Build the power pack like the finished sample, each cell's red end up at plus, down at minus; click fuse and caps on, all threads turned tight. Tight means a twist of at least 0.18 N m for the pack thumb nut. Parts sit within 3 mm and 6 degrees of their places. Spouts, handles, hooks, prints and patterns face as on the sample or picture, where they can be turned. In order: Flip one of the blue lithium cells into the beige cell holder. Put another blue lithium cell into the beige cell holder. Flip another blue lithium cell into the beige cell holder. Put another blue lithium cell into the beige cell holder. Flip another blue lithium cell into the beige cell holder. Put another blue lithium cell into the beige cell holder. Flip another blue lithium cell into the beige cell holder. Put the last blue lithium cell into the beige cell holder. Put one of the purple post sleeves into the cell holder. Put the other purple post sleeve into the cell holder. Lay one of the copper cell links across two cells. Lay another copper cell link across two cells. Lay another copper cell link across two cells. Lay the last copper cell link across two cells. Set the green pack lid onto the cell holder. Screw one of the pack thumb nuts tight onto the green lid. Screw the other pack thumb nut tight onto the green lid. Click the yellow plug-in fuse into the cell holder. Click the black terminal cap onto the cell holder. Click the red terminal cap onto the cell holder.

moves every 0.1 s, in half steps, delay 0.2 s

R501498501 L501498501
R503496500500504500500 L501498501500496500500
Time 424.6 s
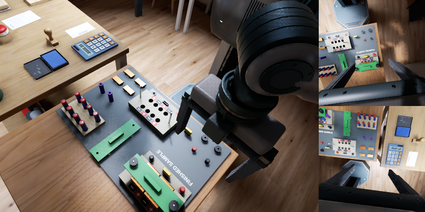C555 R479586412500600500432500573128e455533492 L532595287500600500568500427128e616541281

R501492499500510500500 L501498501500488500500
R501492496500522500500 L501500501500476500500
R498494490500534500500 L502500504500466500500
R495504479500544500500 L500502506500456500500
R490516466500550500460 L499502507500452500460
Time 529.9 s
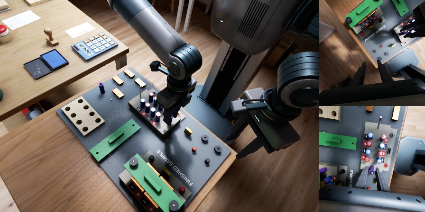C555 R522647339500600500571500570028e471555403 L562618301500600500470500595042e644543279

R500496503
R499480504
R495460506
R479446514e491464522
R460444526500500500508
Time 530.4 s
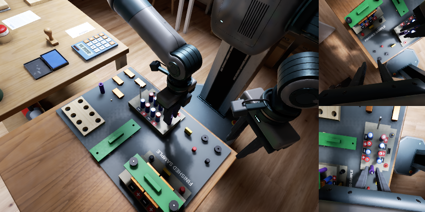C555 R522645339500600500571500570028e471554403 L562618301500600500470500595042e644543279

R431454543
R406468558
R385482569
R376492573
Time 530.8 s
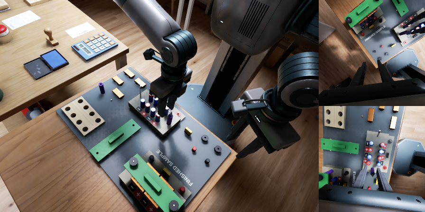C555 R514638344500600500571500570036e466549411 L562618301500600500470500595042e644543279

R374498575
R374504575e448506610
R374508575
R373510576
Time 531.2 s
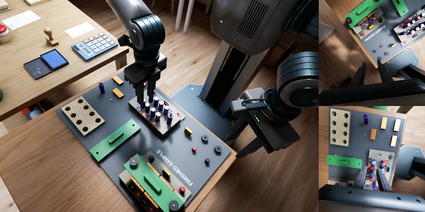C555 R494637355500600500571500570036e457550429 L562618301500600500470500595042e644543279

R373510576
R373514576
R374516575
R380520572e480522587
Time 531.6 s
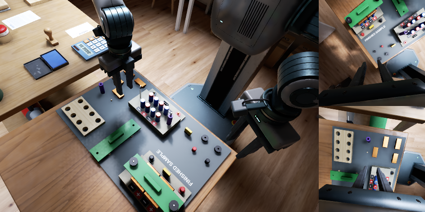C555 R475639366500600500571500570036e451552445 L562618301500600500470500595042e644543279

R395524564e486516571
R414526552e490518556
R443526535
R468524520
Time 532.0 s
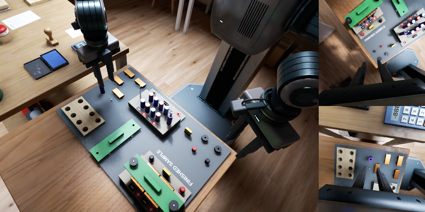C555 R458642376501600500571500570036e448555458 L562618301500600500470500595042e644543279

R485516511
R495510506
hold
hold
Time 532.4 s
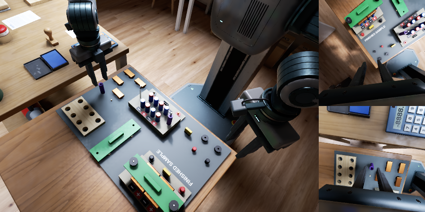C555 R453646378500600500571500570036e447557461 L562618301500600500470500595042e644543279

hold
hold
hold
R503498500
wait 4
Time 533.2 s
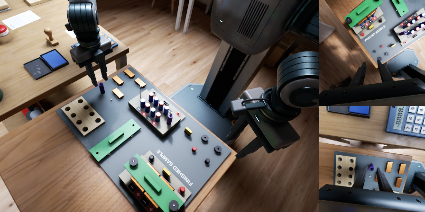C555 R454646378500600500571500570036e447557460 L562618301500600500470500595042e644543279

R503508500
R504518498
R504532498
R501540499
R500536500499500501500
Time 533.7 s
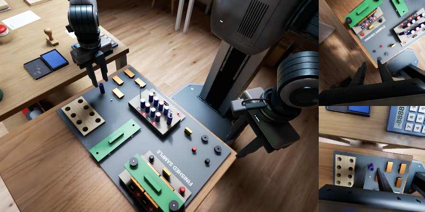C555 R454648378500600500571500570036e447558460 L562618301500600500470500595042e644543279

R500528500
R501518501
hold
hold
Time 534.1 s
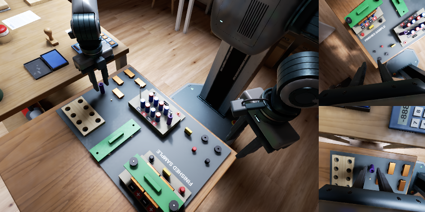C555 R454653378500600500571500570036e447561459 L562618301500600500470500595042e644543279

hold
R500498503500500500464
hold
hold
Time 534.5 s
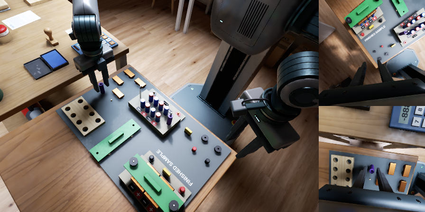C555 R454654378500600500571500570018e447562459 L562618301500600500470500595042e644543279

hold
R501494501
R501478501
R506458500
R524440495
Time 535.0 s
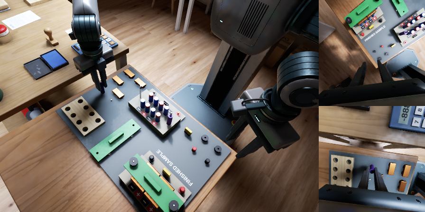C555 R454653378500600500571500570017e447561459 L562618301500600500470500595042e644543279

R548430489e507458487
R580424481
R602418474
R619416471
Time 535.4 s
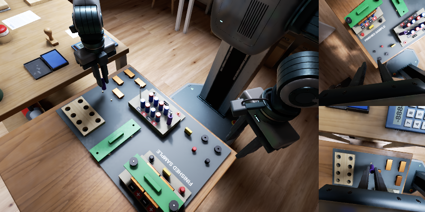C555 R459644376499600500571501570017e448556458 L562618301500600500470500595042e644543279

R626416469
R628420471e524442438
R623428472
R607442476
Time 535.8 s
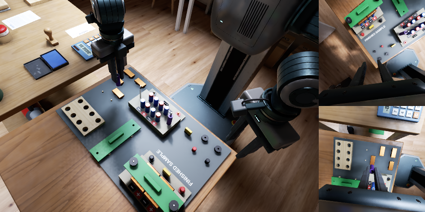C555 R478631371499600500571501570017e451547450 L562618301500600500470500595042e644543279

R588462481
R558484488
R534502493
R515508498
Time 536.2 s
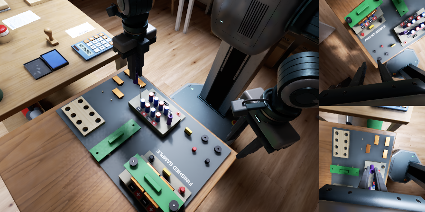C555 R492624368499600500571500570017e454541442 L562618301500600500470500595042e644543279

hold
R503504503
hold
hold
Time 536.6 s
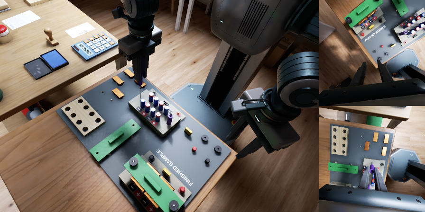C555 R494625367500600500571500570017e454542440 L562618301500600500470500595042e644543279

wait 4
R500500503
hold
hold
R499504501500498500500
R500510500
R500524500
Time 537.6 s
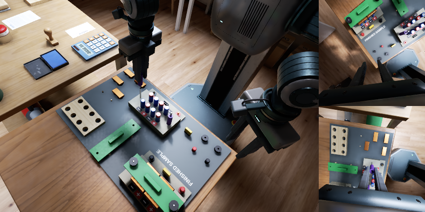C555 R494626367500600500571500570017e454542440 L562618301500600500470500595042e644543279

R501536501
R501538501
R501532501
hold
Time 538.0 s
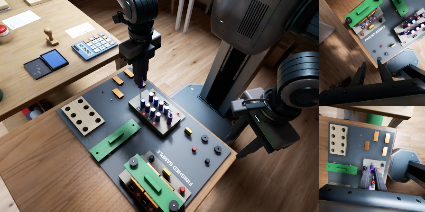C555 R494631367500600500570500571017e454545439 L562618301500600500470500595042e644543279

hold
R500502503
hold
hold
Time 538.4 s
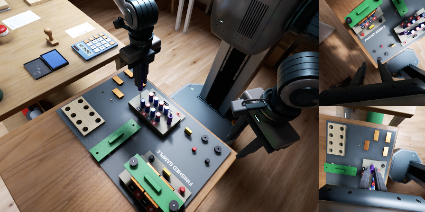C555 R494633367500600500570500571017e454546439 L562618301500600500470500595042e644543279

R500506503
R500516503
R500536503
R501552501e497528489
R501560501e497530489
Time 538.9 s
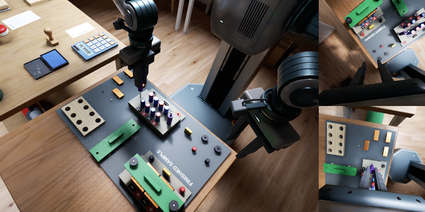C555 R494635367500600500570500571017e453548439 L562618301500600500470500595042e644543279

R500560503
R500548503
R500534503
hold
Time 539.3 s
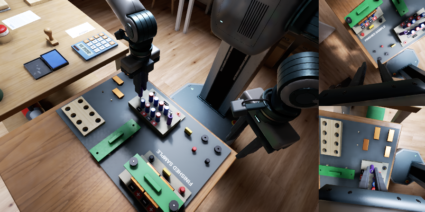C555 R494644367500600500570500571017e453552437 L562618301500600500470500595042e644543279

R500508503500500500511
hold
hold
hold
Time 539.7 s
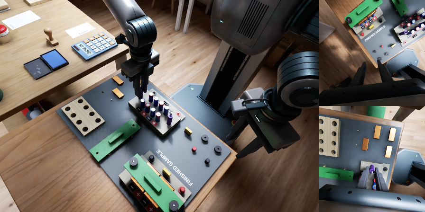C555 R494647367500600500570500571028e453554436 L562618301500600500470500595042e644543279

R501496501
R501478501
R500456503
R500430508
R499418516500500500512
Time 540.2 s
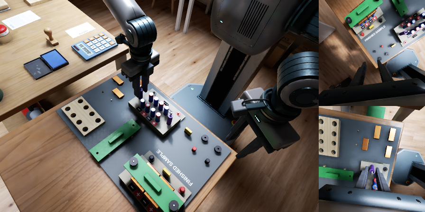C555 R494645367500600500570500571028e453553437 L562618301500600500470500595042e644543279

R499430534
R498456552
R495496579e482494570
R493532597
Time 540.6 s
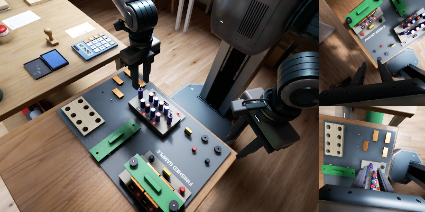C555 R494634371500600500570500571040e453547442 L562618301500600500470500595042e644543279

R493564608
R495586606500502500500
R496592584
R497590557
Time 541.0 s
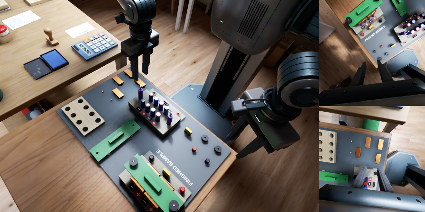C555 R493641385500600500570500571040e449551454 L562618301500600500470500595042e644543279

R498570531e491544516
R501550514e494530503
R502528507e498516496
R502516504
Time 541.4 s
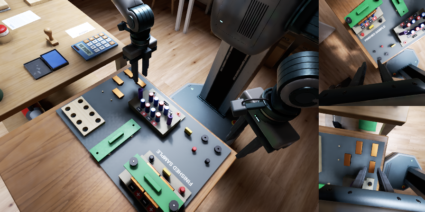C555 R492654392500600500571500571040e447558459 L562618301500600500470500595042e644543279

hold
hold
hold
hold
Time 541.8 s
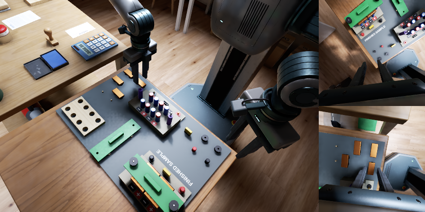C555 R492656393500600500571500570040e447560458 L562618301500600500470500595042e644543279

R500506497
R500514497
R500524497
R501528499
R500526500
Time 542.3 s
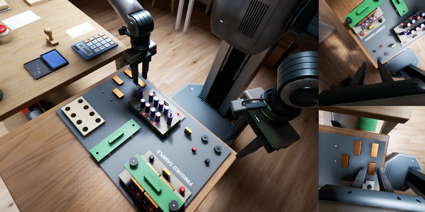C555 R492658392500600500571500570040e447561458 L562618301500600500470500595042e644543279

R500518500
hold
R501504501
hold
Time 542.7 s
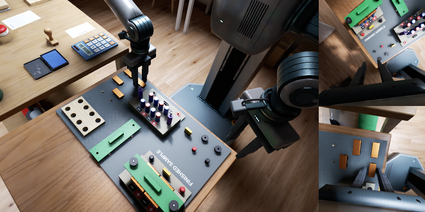C555 R492661392500600500571500570040e447563457 L562618301500600500470500595042e644543279

R501500501499500499460
hold
hold
hold
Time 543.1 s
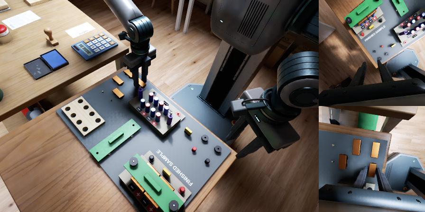C555 R492661392500600500571500570025e447564457 L562618301500600500470500595042e644543279

R500496503
R500476503
R501450501
R503414497e506442505
R505386491
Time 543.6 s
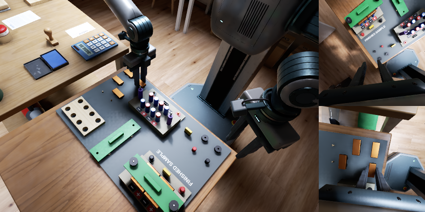C555 R492660392500600500571500570025e447562458 L562618301500600500470500595042e644543279

R512374473
R519380450
R532404418
R542430389e535456382
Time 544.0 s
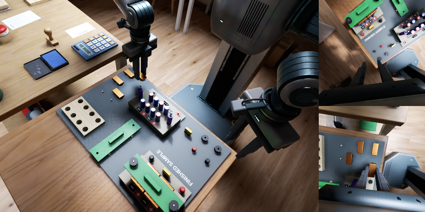C555 R493644390500600499571501570025e449551457 L562618301500600500470500595042e644543279

R550458369e542468362
R552478358
R555492355
R553504356
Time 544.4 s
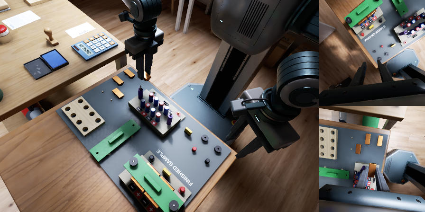C555 R499633373500600500571499570025e454545439 L562618301500600500470500595042e644543279

R548514373
R539524395
R527526430
R514526461
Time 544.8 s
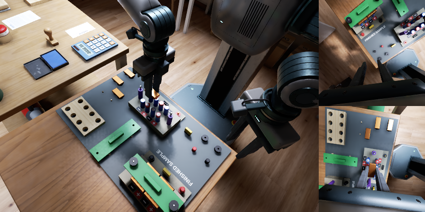C555 R507634351500600501571499570025e462547419 L562618301500600500470500595042e644543279

R506520484
R501512496
hold
R501502501
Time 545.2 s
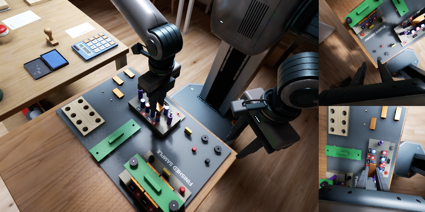C555 R509638344500600500571500570025e464550414 L562618301500600500470500595042e644543279

hold
hold
hold
R500504503
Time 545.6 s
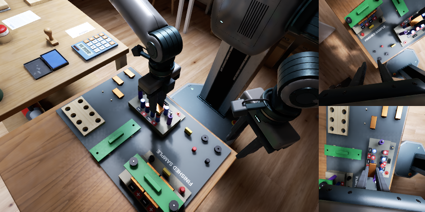C555 R509639344500600500571500570025e465550414 L562618301500600500470500595042e644543279

R500510503
R500522503
R500530503e502514491
R500530503e502514491
R499524501e502514491
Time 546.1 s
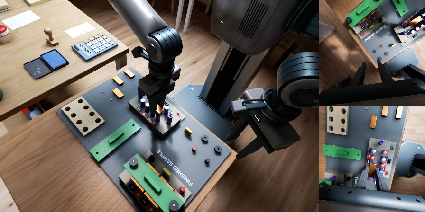C555 R509641344500600500571500570025e464552413 L562618301500600500470500595042e644543279

hold
R500506503500500500510
R500502503500500500508
hold
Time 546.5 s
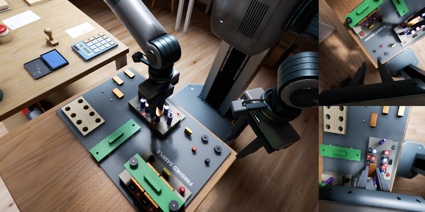C555 R509644344500600500571500570026e465553413 L562618301500600500470500595042e644543279

hold
R500494503
R499480504
R495462509500500500507
